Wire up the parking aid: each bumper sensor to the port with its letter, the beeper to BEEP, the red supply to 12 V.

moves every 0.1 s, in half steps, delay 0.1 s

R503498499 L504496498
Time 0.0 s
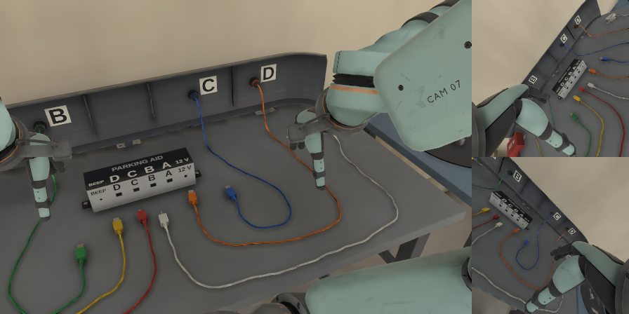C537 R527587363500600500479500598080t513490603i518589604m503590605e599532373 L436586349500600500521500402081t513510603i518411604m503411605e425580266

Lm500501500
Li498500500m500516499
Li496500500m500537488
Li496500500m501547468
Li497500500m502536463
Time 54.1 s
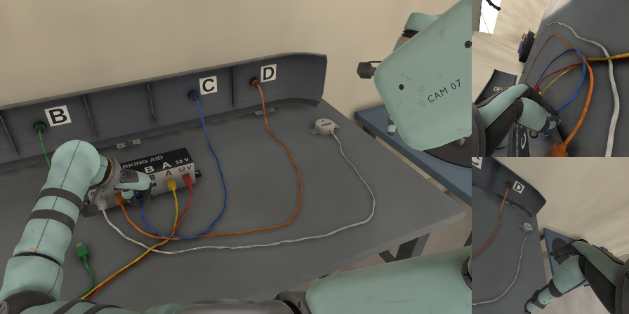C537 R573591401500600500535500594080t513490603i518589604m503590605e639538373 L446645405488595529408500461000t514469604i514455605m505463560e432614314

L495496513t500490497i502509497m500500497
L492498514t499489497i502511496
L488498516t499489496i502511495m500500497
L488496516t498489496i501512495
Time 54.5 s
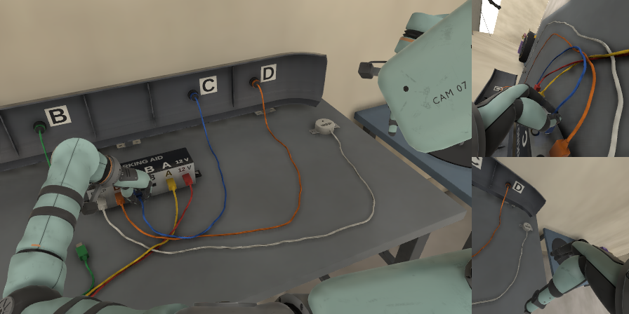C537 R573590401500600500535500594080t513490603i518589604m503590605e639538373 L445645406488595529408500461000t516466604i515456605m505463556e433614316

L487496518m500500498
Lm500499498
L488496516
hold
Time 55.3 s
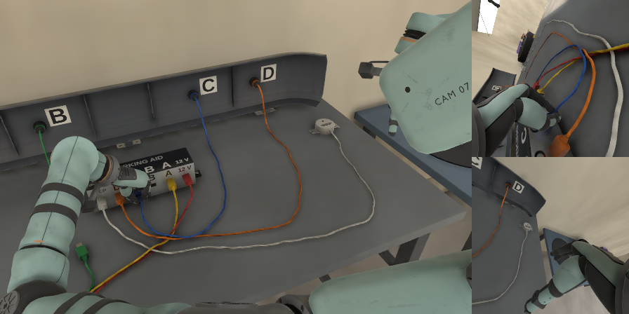C537 R573590401500600500535500594080t513490603i518589604m503590605e639539373 L444646407488595528407499462000t516466603i515455605m505462553e434614318

L504486500
L505488499t498495499i501506498
L504488498t498495498
Lt498499499i500501499m500500502
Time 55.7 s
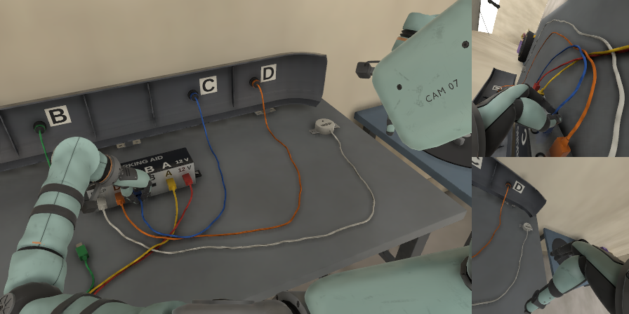C537 R573591402501600500535500594080t513490603i518589604m503590605e639539373 L445645407488595528408500461000t515468604i515456605m505462553e433614317

L503490499t497505500i498493500m500500505
Lt497510500i498488500m500502507
L502488501t497510501i498487501m500501506
Lt498509500i499488500
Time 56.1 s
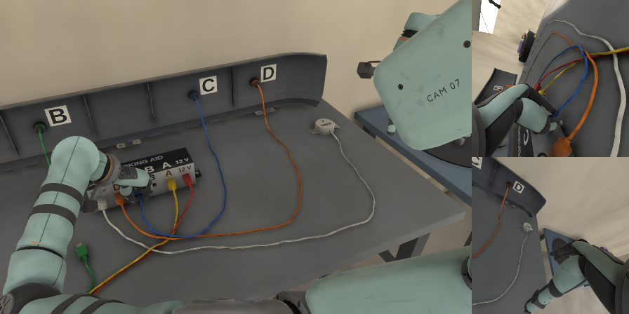C537 R573591401500600500535500594080t513490603i518589604m503590605e639538373 L445644407488595529408500461005t514474604i513449605m505463559e433614317

Lt498506500i499495500m500500502
Lt500501500i500499500m500500502
Lt500499500i500502500
hold
L502496497i500501500
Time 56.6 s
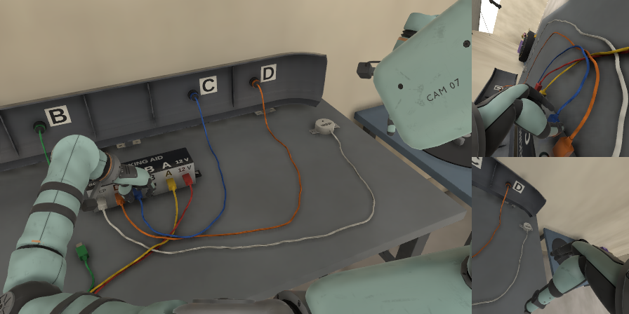C537 R573591401500600500535500594080t513490603i518589604m503590605e639538373 L445644407488595529408500461015t512480604i513442605m505464562e433613317

L502486497t500499500
L503470495
L497456482500498500500
L485452463500494500500
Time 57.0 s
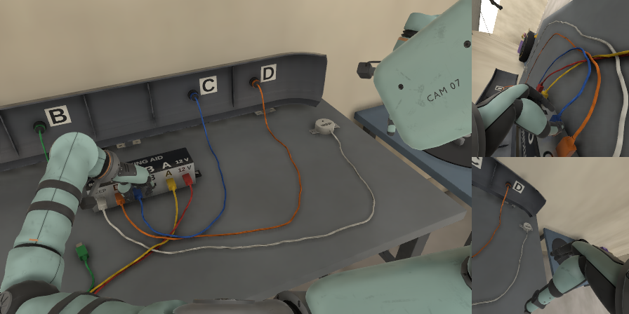C537 R573591401500600500535500594080t513490603i518589604m503590605e639538373 L445641407488595529408500461013t513479604i513442605m505464562e432612317

L468462441500492500500
L454482426500488500500
L444496418500486500500e480492416
L441500416498484499500
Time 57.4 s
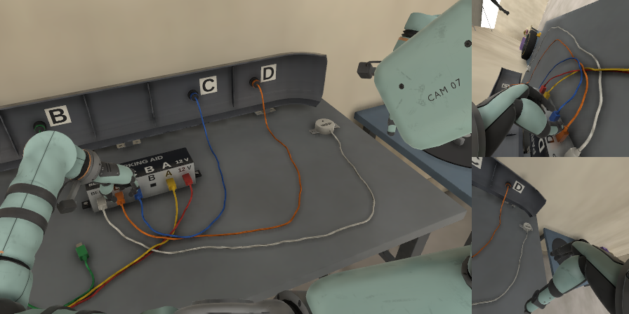C537 R573591401500600500535500594080t513490603i518589604m503590605e639538373 L438635395485595528411500455013t513478604i513442605m505464562e427607304

L443504419498484499500
L449508425500486500500
L462516442500490500500
L480526467
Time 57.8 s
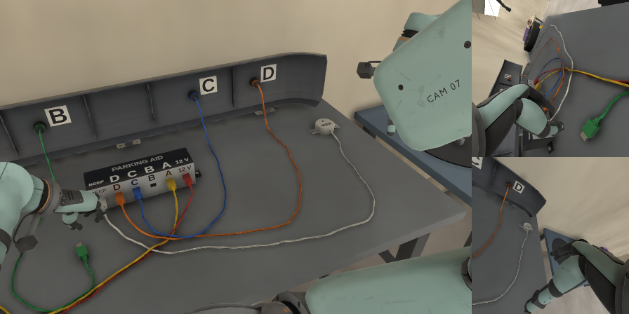C537 R573591401500600500535500594080t513490603i518589604m503590605e639538373 L425636378483595526416500445013t513478604i513442605m505464562e424605285

L492528486
L499516495
L501504498
hold
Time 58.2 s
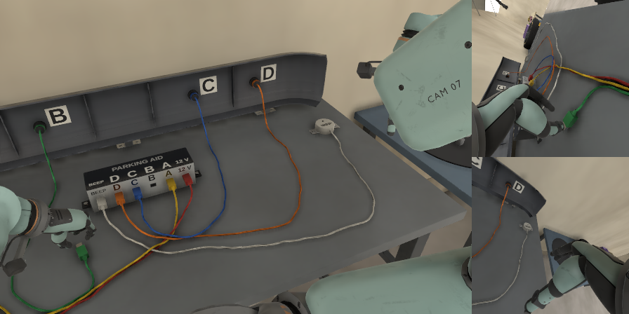C537 R573591401500600500535500594080t513490603i518589604m503590605e639539373 L422642373483595526417500444013t513478604i513442605m505464562e425607281

L504496498
hold
hold
L503510499
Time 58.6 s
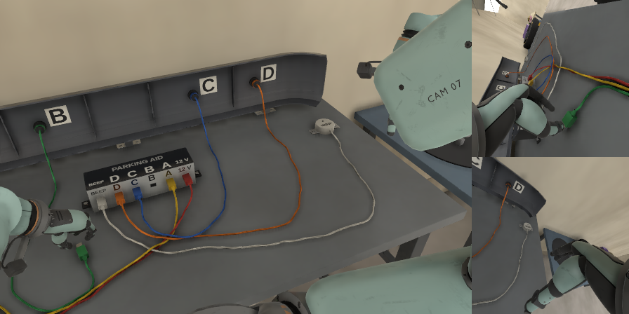C537 R573591401500600500535500594080t513490603i518589604m503590605e639538373 L422642373482595526417500444013t513478604i513442605m505464562e425607281

L503526499
L503532499
L504532498t500498500i500502500
L504520498t500495500i500505500
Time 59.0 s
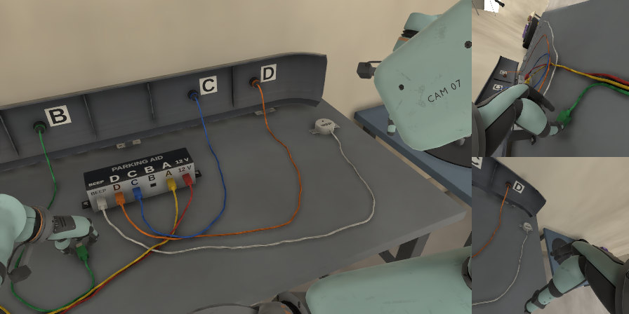C537 R573591401500600500535500594080t513490603i518589604m503590605e639538373 L422647374483595526417500444013t513478604i513442605m505464562e426610281

L504508498
Lt500496500i500505500
Lt501500500i500502500
Lt501494498i501506498m500500499
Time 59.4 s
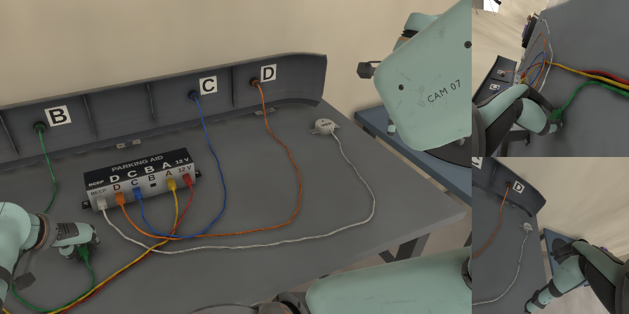C537 R573591401500600500535500594080t513490603i518589604m503590605e639538373 L422650373483595526417500444007t512475605i513446606m505464563e427612281

Lt501487496i502512496m500500497
Lt502483494i503516494
Lm500500497
Lt502484495i503516494m500500497
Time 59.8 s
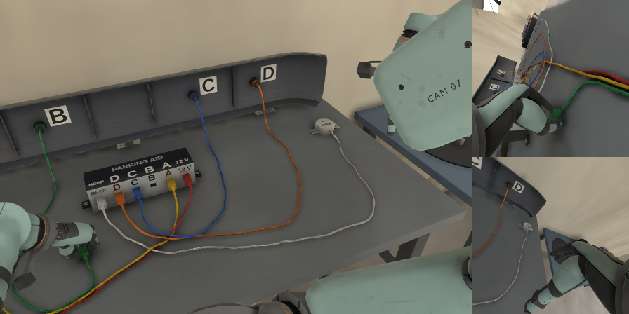C537 R573591401500600500535500594080t513490603i518589604m503590605e639538373 L422650373482595526417500444005t513473604i513448605m505463560e427612281

hold
L501494498m500500497
L501480498
L504462500
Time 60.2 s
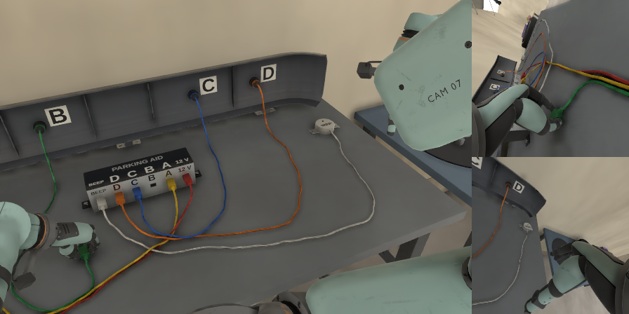C537 R573591401500600500535500594080t513490603i518589604m503590605e639538373 L422650373482595526417500444005t513473604i515448605m505463557e427612281

L511444504m500500498
L520434514500502500500
L542452535500508500500
L563478554500512500500m500499498
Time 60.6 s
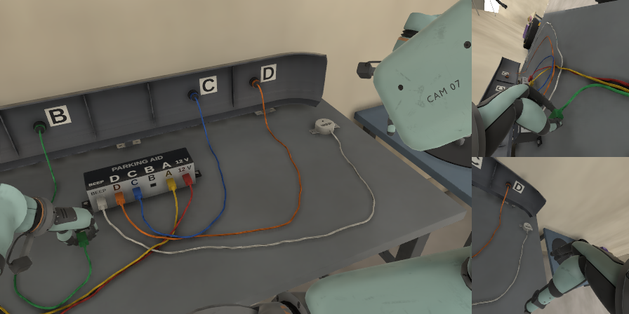C537 R573591401500600500535500594080t513490603i518589604m503590605e639538373 L424640375483595526417500444005t513473604i515448605m505463555e425606283

L573490565500512500500
L577494567500512500500
L576496564501512498500
L577496562501512498500
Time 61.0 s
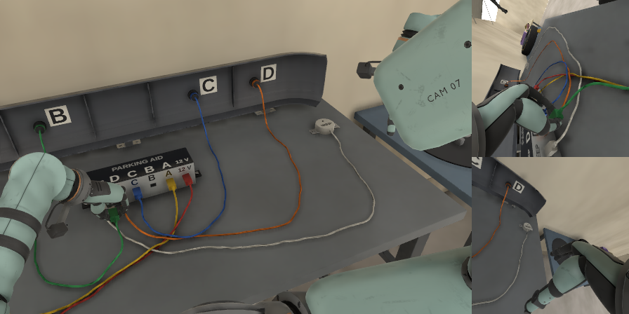C537 R573591401501600500535500594080t513490603i518589604m503590605e639538373 L439637389485595526412499452005t513473604i515448605m505462553e425607297

L573498560503512499500
L564502557502510501500
L541518541500506500500t503484495
L516532524e523530528
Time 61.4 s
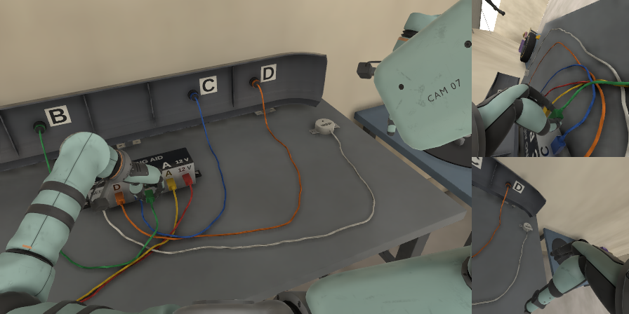C537 R573591401501600500535500594080t513490603i518589604m503590605e639538373 L454638403487595528409500459005t513473604i515448605m505462553e430610313

L500524519
L494510517
L495502513
L498498508
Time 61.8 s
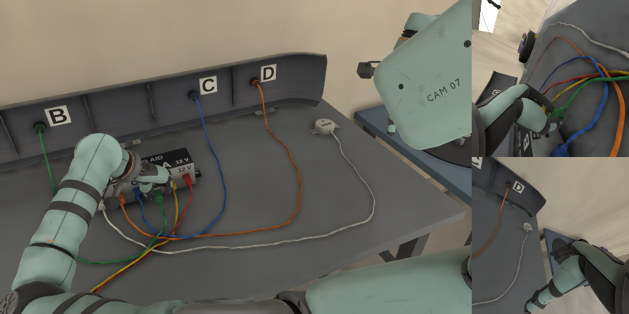C537 R573591401500600500535500594080t513490603i518589604m503590605e639538373 L455643408488595528408500460005t514473604i515448605m505462553e434614318

L501496503502500501500
hold
hold
hold
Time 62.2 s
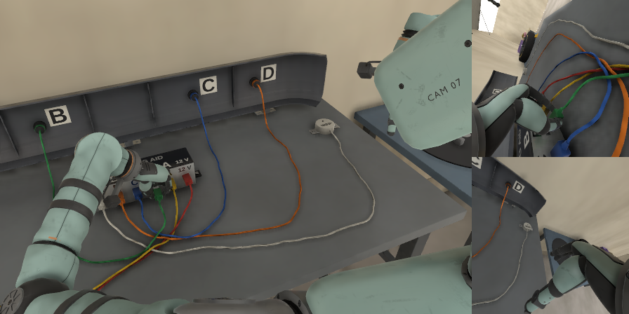C537 R573591401500600500535500594080t513490603i518589604m503590605e639538373 L455644409488595528408500460005t514473604i515448605m505462553e434615319

hold
L498494499503494499500
L496492500507488500500t504484494
L496494502
L498496503503498499500
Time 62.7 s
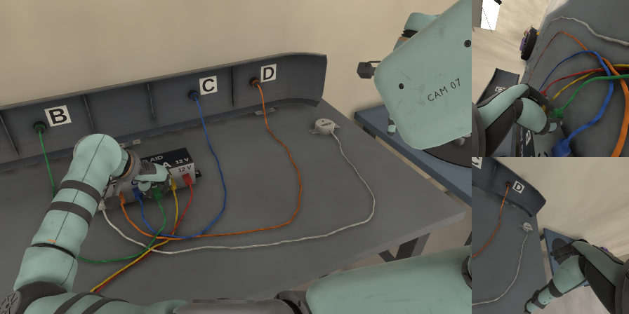C537 R573591401500600500535500594080t513490603i518589604m503590605e639538373 L454643410487594530410501456005t514473604i515448605m505462553e434615317

L499496506
L499498506
L500498504
L500496504t500485494
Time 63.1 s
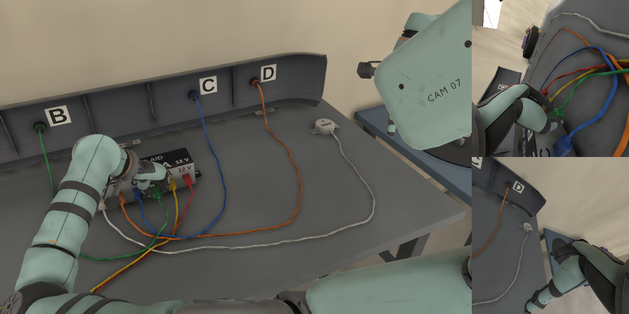C537 R573591401500600500535500594080t513490603i518589604m503590605e639538373 L453643411487594531410502455005t516473604i515448605m505462553e435615318

hold
hold
hold
L500498496
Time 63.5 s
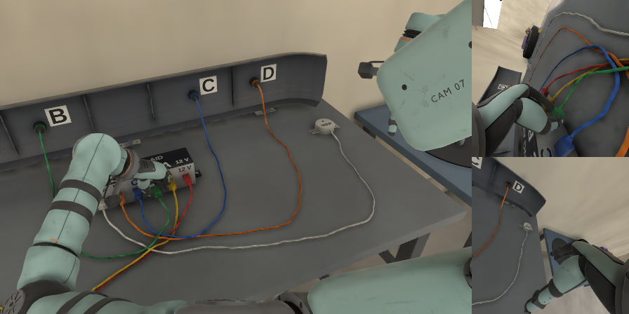C537 R573591401500600500535500594080t513490603i518589604m503590605e639538373 L453643411487594531410502456005t517472604i515448605m505462553e435615319

L503498490
L504498489
L505496487
hold
